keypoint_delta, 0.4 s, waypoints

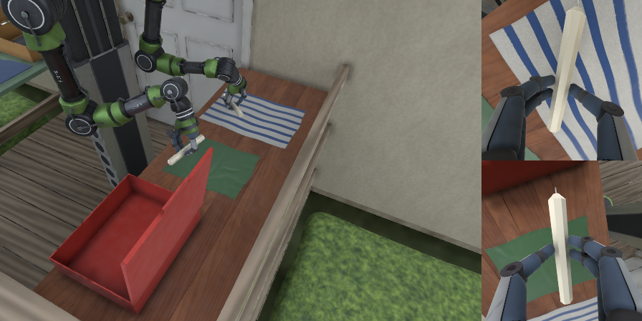R -181 827 816, -19 98 -3, -78 -13 61, 19, tips 0 -18 145, 12 17 146, -12 17 146. L 1 904 1196, -10 99 11, 85 2 53, 19, tips 0 18 144, 12 -17 146, -12 -19 146. Base. Camera 973, 3 73 68, 100 -4 0

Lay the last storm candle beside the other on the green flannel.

R500500500488498509512501491t500512496i500491497m500490497 L500500500487499493513500508t500489496i500509497m500511496 B500498516
